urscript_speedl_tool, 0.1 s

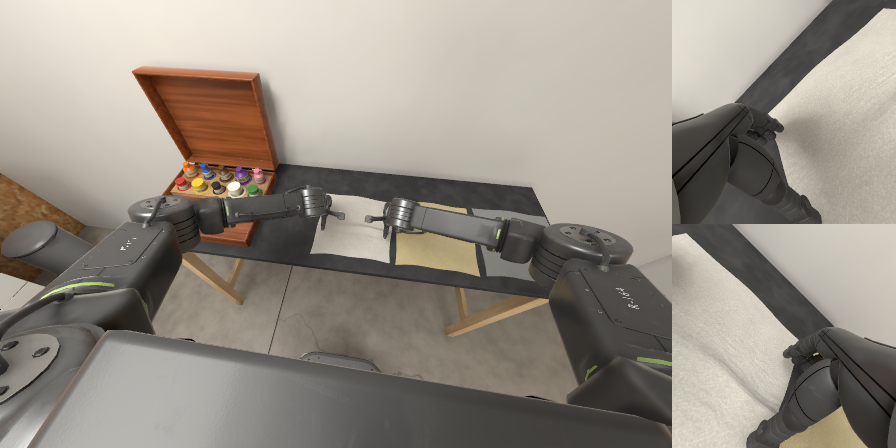R 164 604 422, 0 100 0, 16 0 99, 81, tips 13 -10 103, 18 87 105, 3 89 106, -10 88 102, -24 85 87. L -34 607 456, 0 100 0, -17 0 -99, 81, tips 12 11 103, 18 -89 104, 3 -90 106, -11 -90 102, -24 -87 86. Base. Head 8 55. Camera 1479, 0 82 57, 100 0 0

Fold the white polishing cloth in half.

speedl(in_tool([-0.001, 0.004, 0.005, 0.00, 0.00, 0.00]), a=5) # right
rq_move(1) # right
set_thumb([0.000, 0.000, 0.000]) # right
set_index([0.000, 0.000, 0.000]) # right
set_middle([0.000, 0.000, 0.000]) # right
set_ring([0.000, 0.000, 0.000]) # right
set_little([0.000, 0.000, 0.000]) # right
speedl(in_tool([0.003, 0.009, 0.007, 0.00, 0.00, 0.00]), a=5) # left
rq_move(0) # left
set_thumb([0.000, 0.000, 0.000]) # left
set_index([0.000, 0.000, 0.000]) # left
set_middle([0.000, 0.000, 0.000]) # left
set_ring([0.000, 0.000, 0.000]) # left
set_little([0.000, 0.000, 0.000]) # left
set_base([0.000, 0.000, 0.00])
set_head([0.00, 0.00])
